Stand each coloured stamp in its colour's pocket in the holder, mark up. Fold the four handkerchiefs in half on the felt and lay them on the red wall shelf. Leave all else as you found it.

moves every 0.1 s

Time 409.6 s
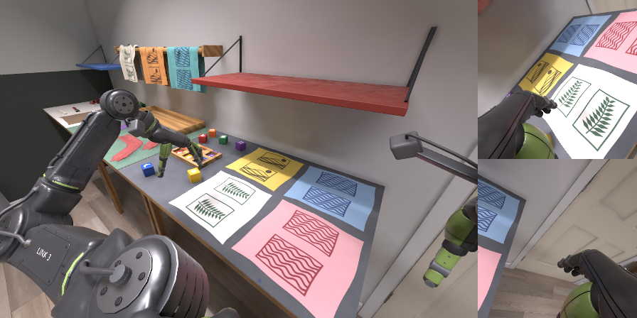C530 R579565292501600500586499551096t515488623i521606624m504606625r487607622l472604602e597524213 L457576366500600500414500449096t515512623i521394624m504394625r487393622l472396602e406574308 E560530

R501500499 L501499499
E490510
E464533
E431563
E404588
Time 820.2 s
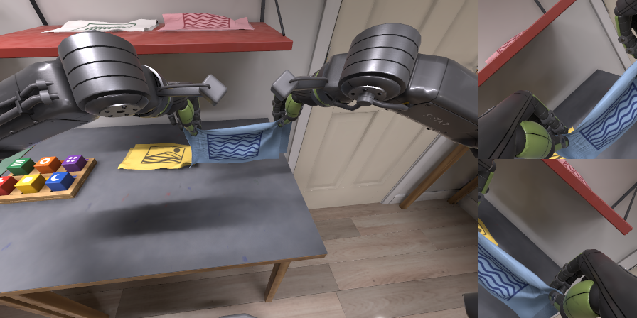C541 R524554343491596528471471591000t516545622i519559625m505557625r487552622l473554609e606543298 L474555338504596528490529405000t516461626i522448626m502449626r487453621l472451609e399542291 E494542

R482472496 L483472496503500500500
R482472497502500500500 L482472497502500500500
R482472497502500501500 L482472497502500500500
R482472497502500501500 L482473497502500500500e490489488
R485475497502500500500 L484476497502500500500
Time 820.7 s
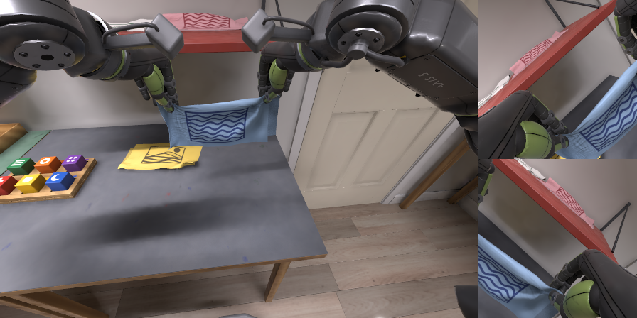C542 R515539342490595531472468590000t516545622i519559625m505557625r487552622l473554609e596534304 L465540337504595532490533406000t516461626i522448626m502449626r487453621l472451609e394537285 E494542

R487479497502500500500 L487479497
R491485498 L491485498501499500500
R495490499501500501500 L495491499
R498495499 L498495499501500500500
hold
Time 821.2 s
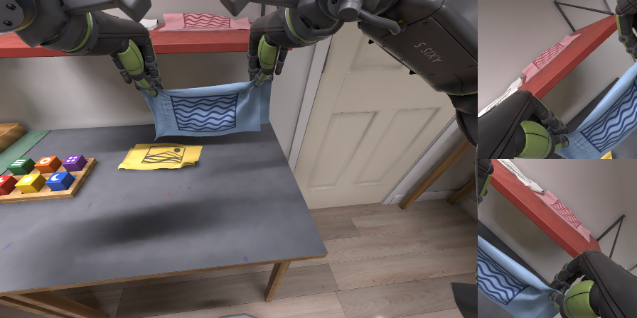C541 R510532342490594533472466590000t516545622i519559625m505557625r487552622l473554609e591529305 L460533336504594534490534407000t516461626i522448626m502449626r487453621l472451609e392534283 E494542

hold
hold
R501499499
hold
R502499499 L502499500
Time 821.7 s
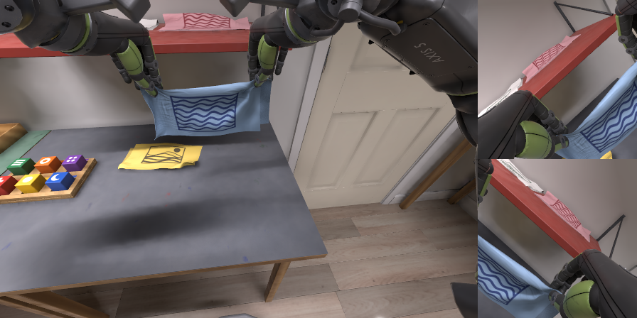C541 R510532342489594533472465590000t516545622i519559625m505557625r487552622l473554609e591529305 L460533336504594534490535407000t516461626i522448626m502449626r487453621l472451609e392534283 E494542

hold
hold
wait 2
R500498499 L500498499
R500494499e501493499 L500494499e500494499
R500488499e501487499 L500488498e500488499
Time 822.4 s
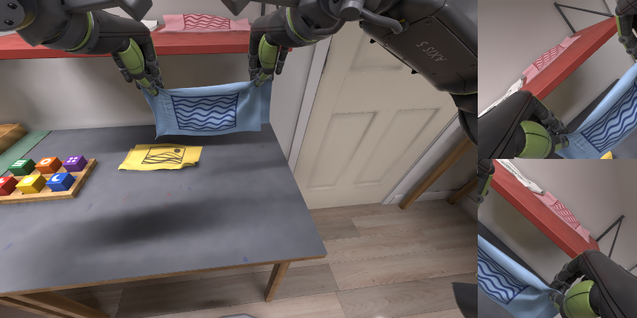C542 R510531342490594533472465589000t516545622i519559625m505557625r487552622l473554609e591530305 L460533337504594534490535407000t516461626i522448626m502449626r487453621l472451609e392535283 E494542

R501482499e500483500 L500482498e500483500
R500478499e500480500 L500478499e500480500
R500474499e499477500 L500474499e501477501
R500473498e499477500 L501474499e502477501
R500476498e499478500 L501476499e501478500
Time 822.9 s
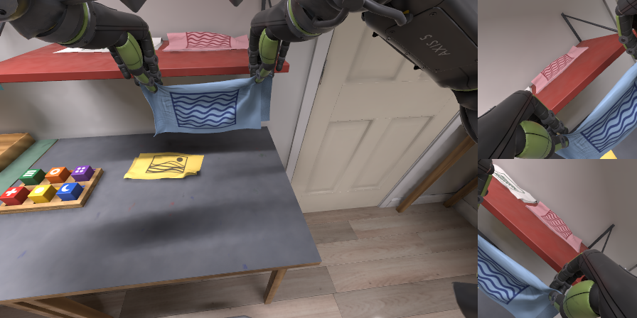C541 R510530342489594533472465589000t516545622i519559625m505557625r487552622l473554609e591529305 L461531337504594534490535407000t516461626i522448626m502449626r487453621l472451609e392534283 E494542

R501479499e500480500 L500479499e500480500
R501479499e500480500 L500479499e500480500
R500480499e500481500 L500480499e500481500
R500481499e500482500 L500481498e500482500
R500481499e500482500 L500481498e500482500
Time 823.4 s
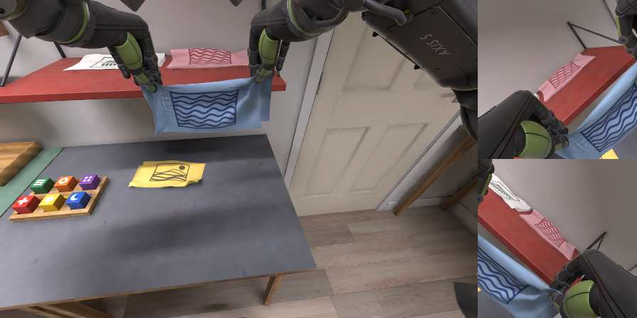C542 R510530342489594533472465590000t516545622i519559625m505557625r487552622l473554609e591529304 L460531336504594534490535407000t516461626i522448626m502449626r487453621l472451609e392534283 E494542

R501481498e500482500 L501481499e500482500
R501480498e500482500 L501480499e500481500
R500480499e500482501 L500480499e500482500
R500480499e500481501 L500480498e500482501
R500478499e500479500 L500478498e500480500
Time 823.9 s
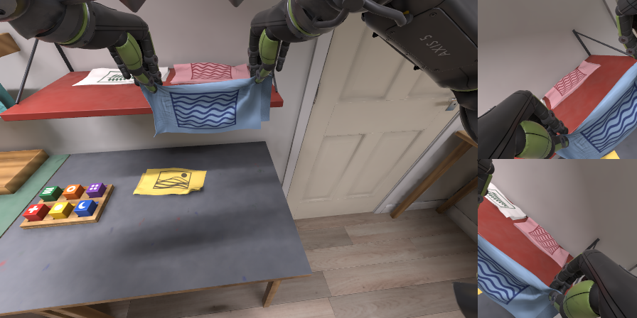C542 R510530342489594533472465589000t516545622i519559625m505557625r487552622l473554609e591529304 L460531336504594534490535407000t516461626i522448626m502449626r487453621l472451609e392534283 E494542

R500479499e500480500 L500479499e500480500
R501480498e500481500 L500480499e500481500
R501480498e500481500 L501480499e500481500
R500481499e500482501 L501481498e500482500
R500485499e501484501 L500485498e499484500
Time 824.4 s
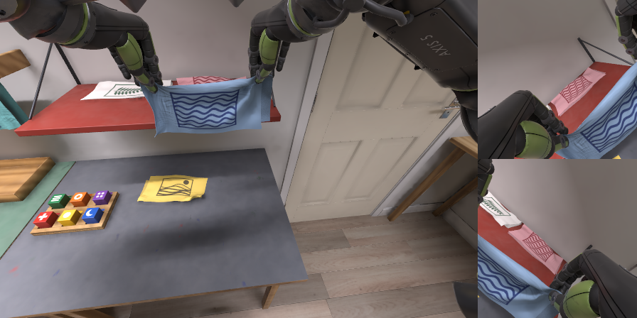C542 R510530342489594533472465589000t516545622i519559625m505557625r487552622l473554609e591529304 L461531336504594534490535407000t516461626i522448626m502449626r487453621l472451609e392534283 E494542

R500490499e501489501 L500490499e498489500
hold
hold
hold
hold
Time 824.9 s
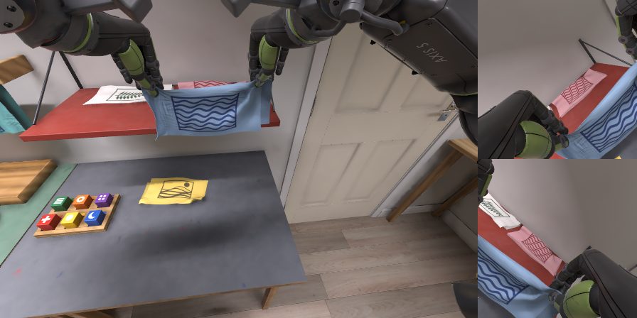C542 R510532342489594533472465590000t516545622i519559625m505557625r487552622l473554609e591529304 L461533336504594534490535407000t516461626i522448626m502449626r487453621l472451609e392534283 E494542

hold
hold
E504494
E515476
E528457
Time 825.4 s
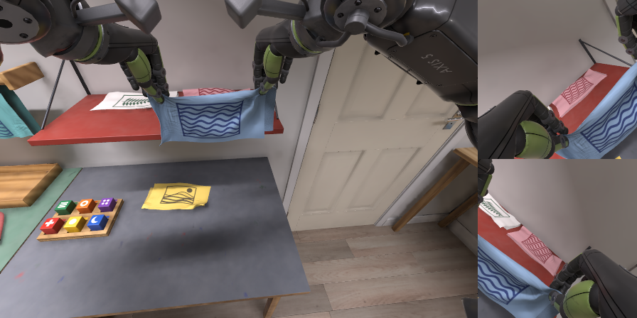C539 R514533341491594533475465590000t516545622i519559625m505557625r487552622l473554609e594530301 L464534337505594534487535407000t516461626i522448626m502449626r487453621l472451609e394535286 E496539

E533451
E525463
hold
hold
hold
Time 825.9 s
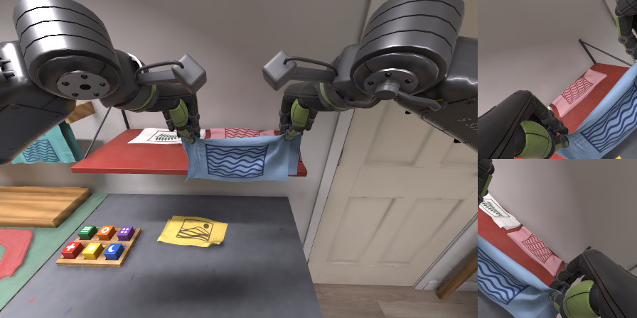C530 R526536337494594534484465593000t516545622i519559625m505557625r487552622l473554609e601533289 L476537339509594534477535409000t516461626i522448626m502449626r487453621l472451609e400538295 E502530

hold
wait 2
R500500500 L500500501
R500501503 L500501504
R501503508 L500503508
R501505513 L500505512
